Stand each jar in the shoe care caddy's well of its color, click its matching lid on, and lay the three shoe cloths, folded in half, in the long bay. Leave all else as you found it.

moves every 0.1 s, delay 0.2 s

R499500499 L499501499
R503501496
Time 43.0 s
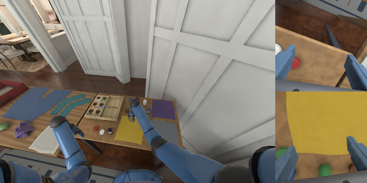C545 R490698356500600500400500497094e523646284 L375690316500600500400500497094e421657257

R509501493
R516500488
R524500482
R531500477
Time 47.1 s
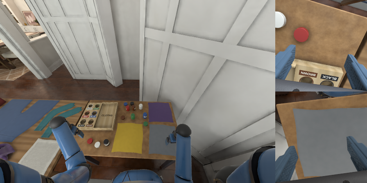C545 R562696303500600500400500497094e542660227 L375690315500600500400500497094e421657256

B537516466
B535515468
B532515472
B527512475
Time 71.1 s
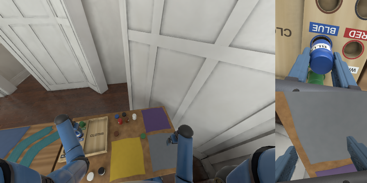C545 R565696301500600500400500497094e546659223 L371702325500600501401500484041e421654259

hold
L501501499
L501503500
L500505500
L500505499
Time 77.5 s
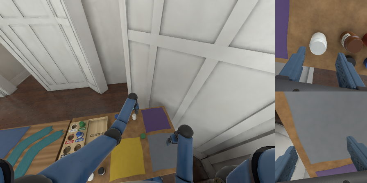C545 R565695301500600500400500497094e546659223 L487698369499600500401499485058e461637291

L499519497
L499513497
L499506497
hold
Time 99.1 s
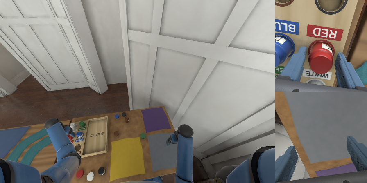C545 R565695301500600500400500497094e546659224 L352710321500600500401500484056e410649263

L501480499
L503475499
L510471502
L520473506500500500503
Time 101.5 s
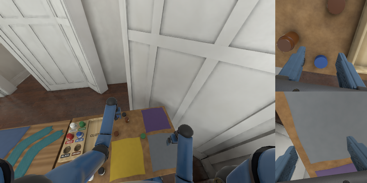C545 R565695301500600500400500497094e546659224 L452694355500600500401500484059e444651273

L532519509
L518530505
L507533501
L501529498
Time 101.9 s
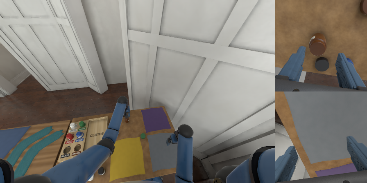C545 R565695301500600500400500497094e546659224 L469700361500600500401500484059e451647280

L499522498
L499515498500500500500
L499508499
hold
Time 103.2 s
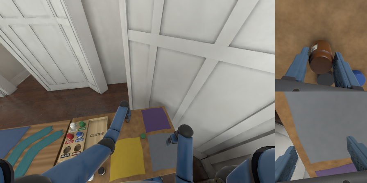C545 R565695301500600500400500497094e546659224 L470713361500600500401500484047e452646280

hold
hold
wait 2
L499494498
L499486498
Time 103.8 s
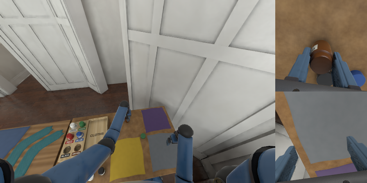C545 R565695301500600500400500497094e546659224 L470713361500600500401500484041e452646281

L500478499
L498473497
L488472491
L477476484
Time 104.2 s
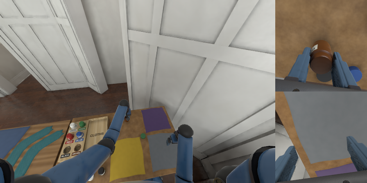C545 R565695301500600500400500497094e546659224 L470707361500600500401500484041e452647280

L468486477
L461495472
L458500471
L458501471
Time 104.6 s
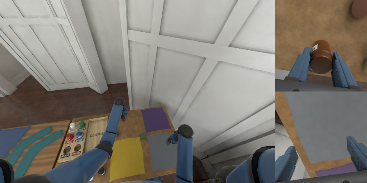C545 R565695301500600500400500497094e546659224 L461697356500600500401500484041e448650274

L458501471
L458500471
L458500471
L459501471
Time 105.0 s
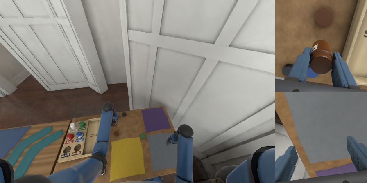C545 R565695301500600500400500497094e546659224 L444697345500600500401500484041e442655262

L458501471
L458500471
L458500472
L458501472
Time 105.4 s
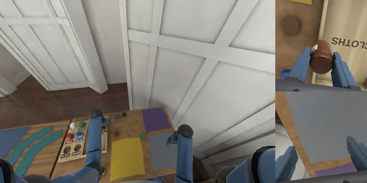C545 R565695301500600500400500497094e546659224 L423697331500600500401500484041e438658252

L458501471500500500500
L458500471
L458500472
L459500472
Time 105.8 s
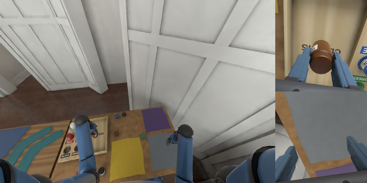C545 R565695301500600500400500497094e546659224 L407697321500600500401500484041e436659246

L460501473
L463501475
L469504479
L475507483
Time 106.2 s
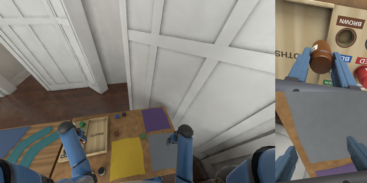C545 R565695301500600500400500497094e546659224 L387697307501600500401501484041e434659243

L485510490
L494511495
L498508498
L500503499
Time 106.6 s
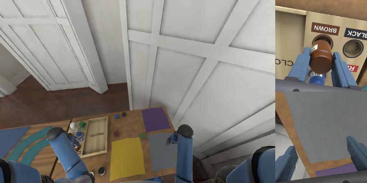C545 R565695301500600500400500497094e546659224 L376699301501600500401501484041e432659243

hold
hold
hold
L500502499
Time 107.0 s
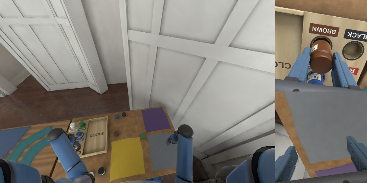C545 R565695301500600500400500497094e546659224 L376702300500600500401500484041e432659243

L500504498
L500505498
L500505499
L500506499
L500506498
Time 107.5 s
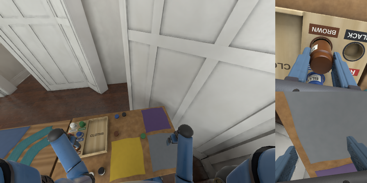C545 R565695301500600500400500497094e546659224 L376703300500600500401500484041e432659243

L500506498
L500506499
L501506499
L501505499
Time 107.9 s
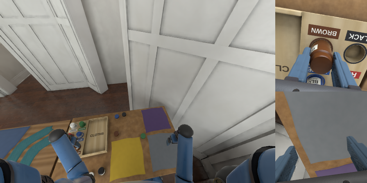C545 R565695301500600500400500497094e546659224 L375706300500600500401500484041e432659242

L500505499
L499506498
L500506498
L500505499
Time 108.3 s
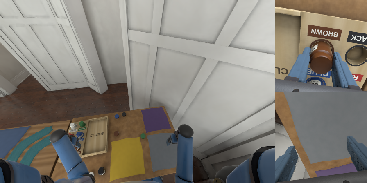C545 R565695301500600500400500497094e546659224 L376708300500600500401500484041e433659242

L500504499
L500504499
L500500499
hold
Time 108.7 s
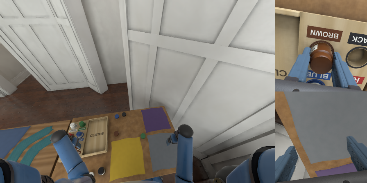C545 R565695301500600500400500497094e546659224 L375710300500600500401500484041e433659242

hold
hold
hold
R500500499
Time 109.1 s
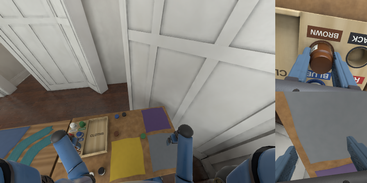C545 R565695301500600500400500497094e546659224 L376709300500600500401500484041e433659242

L500501499500500500517
hold
hold
hold
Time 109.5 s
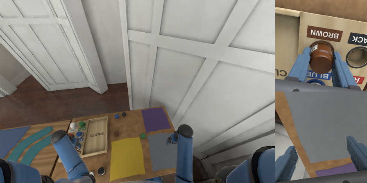C545 R565695301500600500400500497094e546659224 L376710300500600500401500484041e433659242

hold
hold
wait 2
L500494499
L500487498
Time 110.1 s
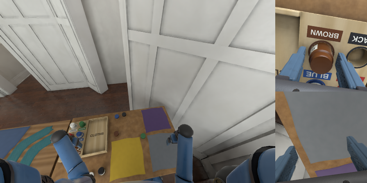C545 R565695301500600500400500497094e546659224 L376710300500600500401500484058e433659242

L501480498
L505476497
L517477495
L530482492500501500500
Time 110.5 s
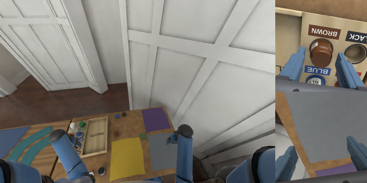C545 R565695301500600500400500497094e546659224 L376704300500600500401500484058e433659242

L540491490500503500500
L544498489500504500506
L545501488500505500500
L545501488500505499500
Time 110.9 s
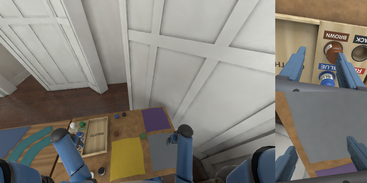C545 R565695301500600500400500497094e546659224 L388696297500600500401500486058e439660237

L546501489500504499500
L546502489500504499500
L545502488500504499500
L545501488501505499500
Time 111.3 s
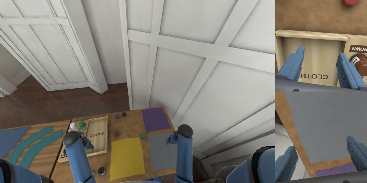C545 R565695301500600500400500497094e546659224 L408696293499600500400499493064e447659224

L546501489501505500500
L546502489500504500500
L546502489500504499500
L546502489500505499500
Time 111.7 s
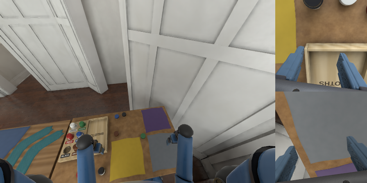C545 R565695301500600500400500497094e546659224 L428696288499600500400499500064e448657210

L546502489500505499500
L546502489500504499500
L545501490500504499500
L543501490500504499500
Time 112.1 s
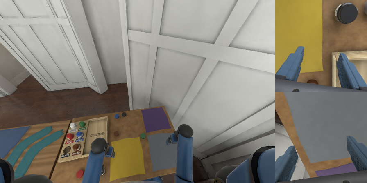C545 R565695301500600500400500497094e546659224 L448696283499600500400499507064e437654203

L538502491500504499500
L531502493500503499500
L524501495500502499500
L517501496
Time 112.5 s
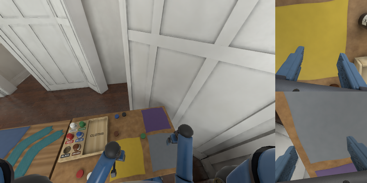C545 R565695301500600500400500497094e546659224 L465696279499600500401499513064e427655208

L509501497500501500500
hold
hold
hold
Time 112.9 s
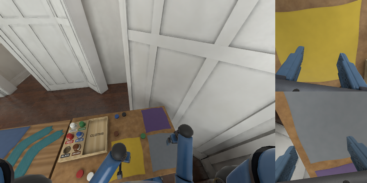C545 R565695301500600500400500497094e546659224 L473696278500600500401499515064e425656213

hold
hold
L501502498
hold
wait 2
